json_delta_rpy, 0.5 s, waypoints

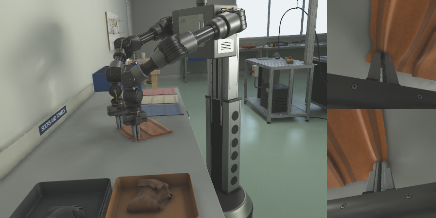R 564 -103 836, 0 1 -100, 100 -9 0, 4. L 567 94 836, 0 0 -100, -100 9 0, 6. Base. Camera 1126 1220 1321, -52 -81 -27, -83 55 -5

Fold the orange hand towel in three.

{"right": {"position": {"x": -21.9, "y": 1.2, "z": 28.1}, "rotation": {"roll": -0.7, "pitch": -2.6, "yaw": 0.4}, "grip": 0.05}, "left": {"position": {"x": -18.4, "y": 2.0, "z": 22.1}, "rotation": {"roll": -0.3, "pitch": -2.3, "yaw": 0.0}}}
